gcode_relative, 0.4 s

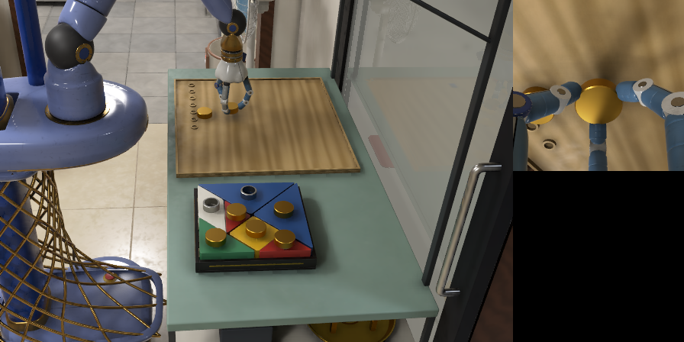R 463 167 886, 1 0 -100, 58 -81 0, 38, tips 0 -26 146, 23 13 146, -24 13 146. Base. Camera 311 -1436 1796, 12 81 -58, 99 -11 5

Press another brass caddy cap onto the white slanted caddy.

G91 G1 X-14.4 Y-85.0 Z23.9 A-0.2 B-0.1 C8.0 S23.2
